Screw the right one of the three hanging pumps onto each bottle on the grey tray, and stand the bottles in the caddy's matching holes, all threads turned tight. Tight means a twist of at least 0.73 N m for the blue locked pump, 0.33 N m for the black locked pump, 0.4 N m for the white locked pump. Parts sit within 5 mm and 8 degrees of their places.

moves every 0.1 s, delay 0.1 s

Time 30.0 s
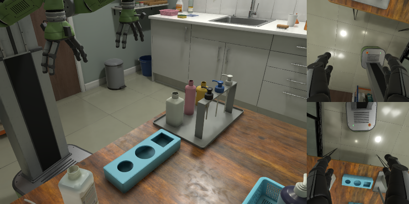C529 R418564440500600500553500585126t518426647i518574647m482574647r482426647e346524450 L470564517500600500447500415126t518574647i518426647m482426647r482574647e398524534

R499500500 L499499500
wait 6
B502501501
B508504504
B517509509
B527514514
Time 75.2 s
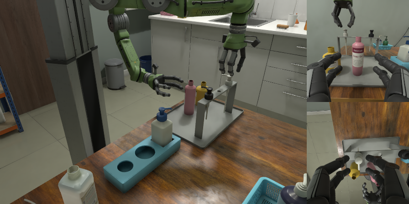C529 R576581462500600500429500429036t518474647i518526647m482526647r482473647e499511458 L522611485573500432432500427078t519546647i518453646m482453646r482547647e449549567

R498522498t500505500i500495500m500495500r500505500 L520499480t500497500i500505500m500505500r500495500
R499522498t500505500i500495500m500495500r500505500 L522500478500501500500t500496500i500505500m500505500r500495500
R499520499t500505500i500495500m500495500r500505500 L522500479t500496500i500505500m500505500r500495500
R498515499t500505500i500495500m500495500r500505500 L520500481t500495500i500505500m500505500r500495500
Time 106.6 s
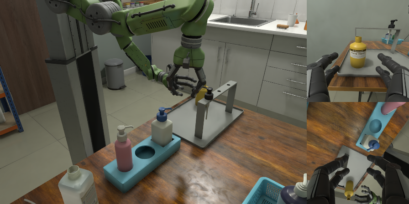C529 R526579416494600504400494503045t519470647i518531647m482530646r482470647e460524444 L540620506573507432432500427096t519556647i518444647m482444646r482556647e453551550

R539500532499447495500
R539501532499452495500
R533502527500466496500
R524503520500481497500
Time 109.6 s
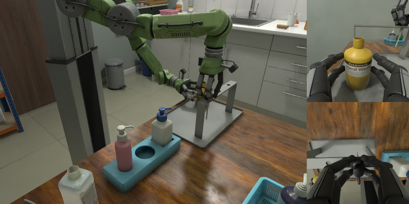C529 R548593433500600500431500428011t519487647i518515647m482516646r482488647e472527447 L556622491572507431431500428068t518544647i518460646m482461646r482540647e471552546

Rt500500499i500499499m500495500r500501499 Lt500495500i500501500m500499500r500500501
Rt500499499i500500499m500495500 Lt500495500r500501500
Rt500505499i500494498m500497499r500506498 Lt500499500i500502500m500502500r500498500
Rt500509497i500489496m500494497r500512495 Lt500488498i500521497m500520497r500480497
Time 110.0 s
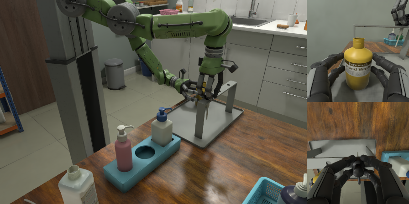C529 R548593433500600500431500428011t519487647i518514647m482513647r482489647e472527447 L555622491572507431431500428064t518540647i518460647m482460647r482541647e471552546

Rt500510497i500488496m500493496r500514495 Lt500475494i500538489m500537489r500463489
R499498500t500508497r500512495 Lt500466490i500548481m500547482r500453482
R498488500m500493497r500510496
R498476500 L498500500
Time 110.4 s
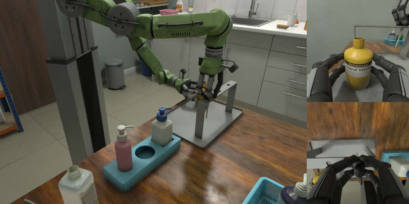C529 R548593433500600500431500428005t519491646i518512647m482512646r482492646e472527447 L556622491572507431431500428059t518538647i518463646m482463646r482538646e471552546

R499464500500498500500
R499456500500496500500 Lt500468490
R499453500500490500500t499507497i500488495m500492497r500511495
R499457502500484501500i500486495m500490497r500512495
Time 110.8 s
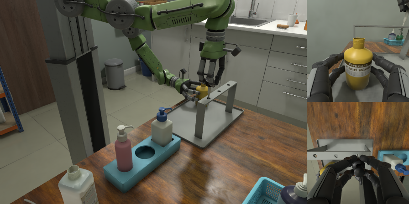C529 R548575432501600500436500423004t519492646i518512647m482512646r482492646e472520447 L556622491572507431431500428059t518538646i518463646m482463646r482538646e471552546

R500470509500483501500t499508496i500485494m500489495r500513494
R502484519500483501500e504485506 Le501501500
R504496534500477501500e503490511 Le501502500
R506501547501470500500m500490496
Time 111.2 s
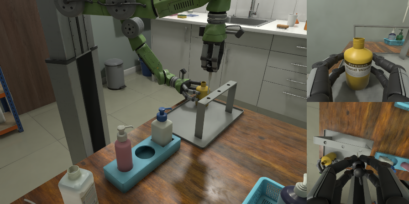C529 R549567438500600500455500411003t519492646i518511647m482511645r482493646e473515448 L556622491572507431431500428059t518538646i518463646m482463646r482538646e471552546

R506505555501464500500t500505498i500490496m500494498r500509496
R507506557500461500500t500506497i500488495m500493497r500511495
R507506558500461500500t500507497i500487495m500491497r500512495
R507506558501462500500t499508496i500486494m500490495r500513494
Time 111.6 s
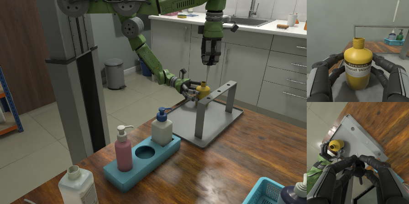C529 R552569461499600499507499400004t519492646i518511647m482511646r482493646e475513456 L556622491572507431431500428059t518538646i518463646m482463646r482538646e471552547

R507508557501466500500
R506510554501471499500m500490496
R505513543501480499500
R503513531501488499500
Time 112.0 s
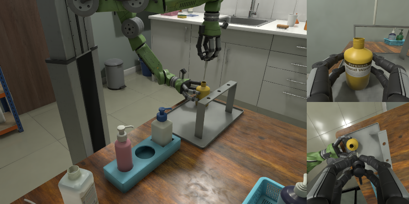C529 R555573484499600499551500414003t519492646i518511646m482511645r482493646e480512465 L556622491572507431431500428059t518538646i518463646m482463646r482538646e471552547

R502510518501494499500
R500506509
hold
hold
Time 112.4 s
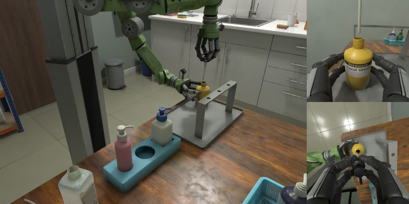C529 R556577491500600500558500418003t519492646i518511646m482511645r482493646e482513469 L556622491572507431431500428059t518538646i518463646m482463646r482538646e471552547

hold
hold
R499504499498501497500
R498510498496500495500
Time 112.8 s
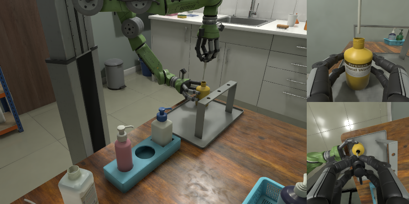C529 R556577491500600500558500418003t519492646i518511646m482511645r482493646e482513469 L556622491572507431431500428059t518538646i518463646m482463646r482538646e471552547

R497519499
R498527499
R499531500
R500532500
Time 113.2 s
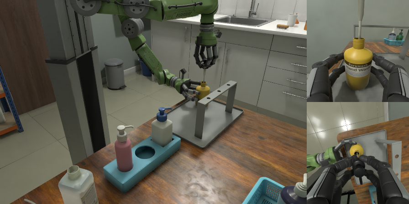C529 R556586491504600496558495418003t519492646i518511646m482511645r482493646e480517469 L556622491572507431431500428059t518538646i518463646m482463646r482538646e471552547

R499529500
R498526499
R498521500 Lt500465489i500548480m500547481r500452481
R499518500
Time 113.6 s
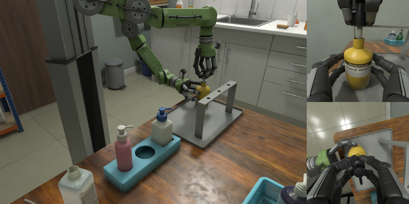C529 R556599490504600496558495418003t519492646i518511646m482511645r482493646e481522470 L556622491572507431431500428059t518538646i518463646m482463646r482538646e471552547

R499514500
R499511499
R499508499
R498508499
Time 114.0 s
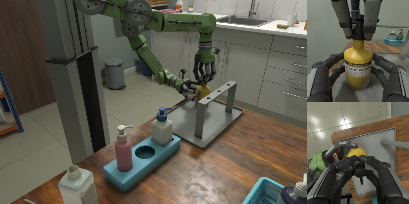C529 R556604491504600497558495418003t519492646i518511646m482511645r482493646e482524470 L556622491572507431431500428059t518538646i518463646m482463646r482538646e471552547

R499505500
hold
hold
hold
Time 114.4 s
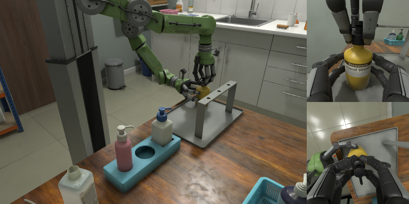C529 R556606491504600497558495418003t519492646i518511646m482510645r482493646e482524470 L556622491572507431431500428059t518538646i518463646m482463646r482538646e471552547

R499500499500508500500
R499500499500517500500
R499500500500528500500
R499500500500537500500
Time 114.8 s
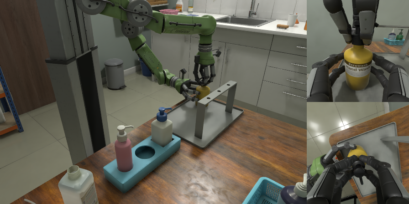C529 R556606491503600496544495410003t519492646i518511646m482510645r482493646e482525470 L556622491572507431431500428059t518538646i518463646m482463646r482538646e471552547

R499500500500548500500
R500500500500555500500
R500500500500558500500
R500500500500559500500
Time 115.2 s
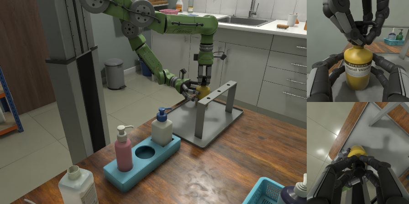C529 R556606491500600495475495403003t519492646i518511646m482510645r482493646e484525471 L556622491572507431431500428059t518538646i518463646m482463646r482538646e471552547

R500500500500559500500
R500500500500559500500
R500500499500559500500
R499500499500559500500
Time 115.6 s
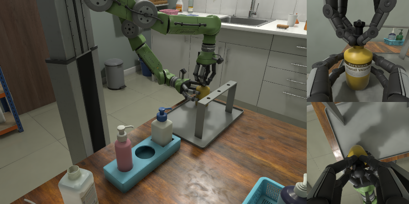C529 R557606491496600496411495455003t519492646i518511646m482510645r482493646e487526471 L556622491572507431431500428059t518538646i518463646m482463646r482538646e471552547

R500500499500559500500
R500500499500559500500
R500500499500560500500
R499500499500559500500
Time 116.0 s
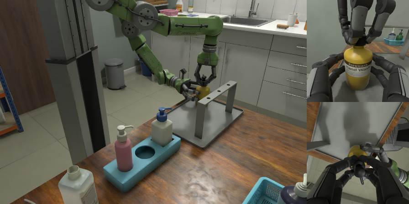C529 R557606491494600501407495538003t519492646i518511646m482510645r482493646e487528470 L556622491572507431431500428059t518538646i518463646m482463646r482538646e471552547

R499500499500559500500
R499500499501559500500
R499500499501559500500
R499500499500559500500
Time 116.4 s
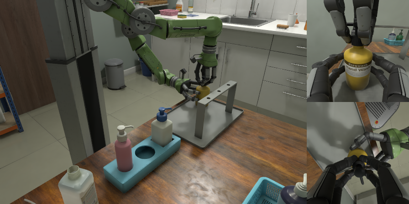C529 R557606490497600505467494594003t519492646i518511646m482510645r482493646e485531468 L556622491572507431431499428059t518538646i518463646m482463646r482538646e471552547

R499500499500559500500
R499500500500559500500
R498500500500560500500
R498500500500558500500
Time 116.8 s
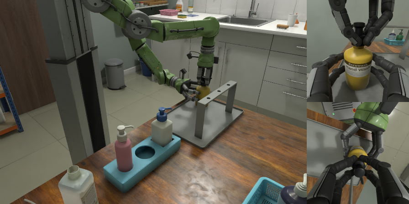C529 R556607490501600505549495587003t519492646i518511646m482510645r482493646e482535467 L556622491572507431431500428059t518538646i518463646m482463646r482538646e471552547

R499500500501550500500
R499500500501540500500
R499500500500528500500
R499500499500519500500
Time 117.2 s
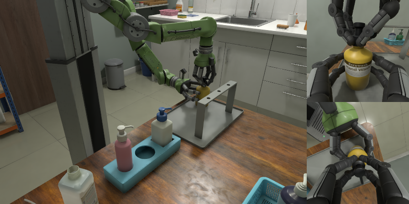C529 R556607490504600503593495537003t519492646i518511646m482510645r482493646e479537467 L556622491572507431431500428059t518538646i518463646m482463646r482538646e471552547

R499499499500510500500
hold
hold
R500500499t500508497
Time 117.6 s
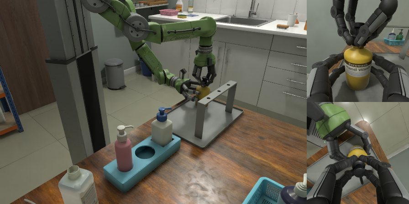C529 R556607490504600502597495526003t519492646i518511646m482510645r482493646e479538468 L556622491572507431431500428059t518538646i518463646m482463646r482538646e471552547

R500500499500499499500t500502499i500493497m500496498r500506497
R499499499500498499500t500492500i500504499m500506500r500493499
R499500499500497500500t499486500i500512500m500512501r500485500
R500500499500496500500t499486501i500513501m500513502r500483501
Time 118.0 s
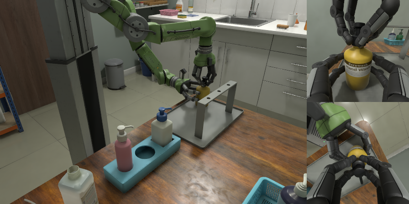C529 R556607490505600503596494527009t519488646i518512646m482513645r482490645e479538468 L556622491572507431431500428059t518538646i518463646m482463646r482538646e471552547

R500499499500494500500i500513501m500511501
R499499500501487500500t500497501i500505501m500504501r500495501
R499499500501479500500i500501500m500501500
R499500499501467500500
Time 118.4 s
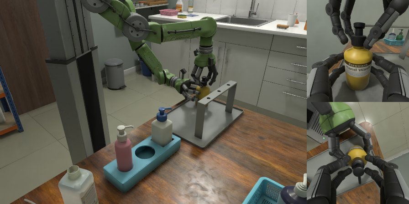C529 R556607490504600504591494541033t518476647i518525647m482524647r482476647e479537467 L556622491572507431431500428059t518538646i518463646m482463646r482538646e471552547

R500500499501457501500i500499500
R501499500501448501500
R501498500501443501500
R500499500501441501500
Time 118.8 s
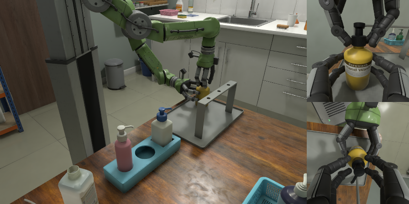C529 R557607490500600507548494588032t518476647i518524647m482524647r482476647e482535467 L556622491572507431431500428059t518538646i518463646m482463646r482538646e471552547

R501499501502441501500
R500500501502441501500
R499499501501440501500
R499499501500440501500
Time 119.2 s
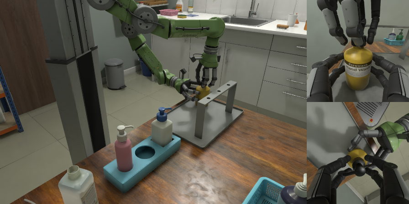C529 R557607490492600506465492593032t518476647i518524647m482524647r482476647e487531468 L556622491572507431431500428059t518538646i518463646m482463646r482538646e471552547

R499499502500441500500
R498500501500441500500
R498499501500441500500
R498499501500441500500
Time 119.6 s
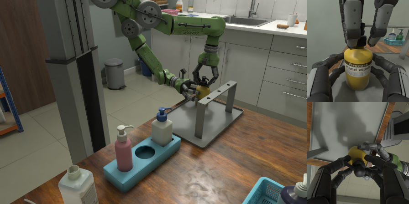C529 R557607491490599498407491534032t518476647i518524647m482524647r482476647e491526471 L556622491572507431431500428059t518538646i518463646m482463646r482538646e470552547

R498499501500441500500
R498500500500440500500
R497499500500440500500
R496500499500441500500
